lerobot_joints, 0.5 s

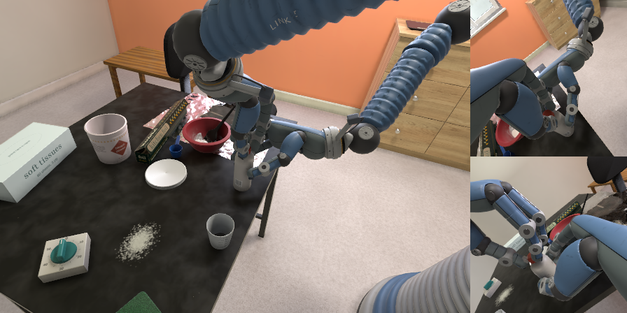R joints 69 11 62 74 -24 49 19, 819 139 80, 44 82 -36, 88 -47 1, 42, tips 27 41 198, 37 109 200, 7 109 199, -22 104 194. L joints 98 4 12 37 26 -67 -108, 819 150 148, 0 0 -100, 7 100 0, 16, tips 27 -54 197, 37 -94 199, 7 -97 199, -22 -91 194. Torso joints 303. Camera 626 638 551, 32 -70 -64, -89 -46 5
{"right_j1.pos": 69.1, "right_j2.pos": 10.5, "right_j3.pos": 62.1, "right_j4.pos": 74.0, "right_j5.pos": -23.9, "right_j6.pos": 48.6, "right_j7.pos": 19.0, "right_grip.pos": 27, "right_thumb_x.pos": 26.6, "right_thumb_y.pos": 41.1, "right_thumb_z.pos": 197.7, "right_index_x.pos": 37.0, "right_index_y.pos": 109.3, "right_index_z.pos": 199.8, "right_middle_x.pos": 6.9, "right_middle_y.pos": 109.1, "right_middle_z.pos": 199.0, "right_ring_x.pos": -21.7, "right_ring_y.pos": 103.8, "right_ring_z.pos": 193.8, "left_j1.pos": 97.5, "left_j2.pos": 3.9, "left_j3.pos": 12.3, "left_j4.pos": 37.0, "left_j5.pos": 26.3, "left_j6.pos": -66.9, "left_j7.pos": -107.7, "left_grip.pos": 10, "left_thumb_x.pos": 27.2, "left_thumb_y.pos": -53.5, "left_thumb_z.pos": 197.4, "left_index_x.pos": 37.3, "left_index_y.pos": -94.0, "left_index_z.pos": 199.3, "left_middle_x.pos": 6.6, "left_middle_y.pos": -96.6, "left_middle_z.pos": 199.3, "left_ring_x.pos": -22.0, "left_ring_y.pos": -91.0, "left_ring_z.pos": 193.6, "t1.pos": 303.5}

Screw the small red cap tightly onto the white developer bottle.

{"right_j1.pos": 69.1, "right_j2.pos": 10.5, "right_j3.pos": 62.1, "right_j4.pos": 74.1, "right_j5.pos": -23.9, "right_j6.pos": 48.6, "right_j7.pos": 19.0, "right_grip.pos": 18, "right_thumb_x.pos": 29.6, "right_thumb_y.pos": 68.3, "right_thumb_z.pos": 190.7, "right_index_x.pos": 36.5, "right_index_y.pos": 88.6, "right_index_z.pos": 193.9, "right_middle_x.pos": 7.2, "right_middle_y.pos": 101.0, "right_middle_z.pos": 196.2, "right_ring_x.pos": -21.7, "right_ring_y.pos": 104.4, "right_ring_z.pos": 193.8, "left_j1.pos": 99.0, "left_j2.pos": 4.4, "left_j3.pos": 12.4, "left_j4.pos": 40.9, "left_j5.pos": 27.0, "left_j6.pos": -63.0, "left_j7.pos": -107.0, "left_grip.pos": 14, "left_thumb_x.pos": 27.1, "left_thumb_y.pos": -50.0, "left_thumb_z.pos": 197.8, "left_index_x.pos": 37.4, "left_index_y.pos": -97.0, "left_index_z.pos": 199.3, "left_middle_x.pos": 6.6, "left_middle_y.pos": -99.7, "left_middle_z.pos": 199.4, "left_ring_x.pos": -22.0, "left_ring_y.pos": -94.1, "left_ring_z.pos": 193.6, "t1.pos": 303.4}
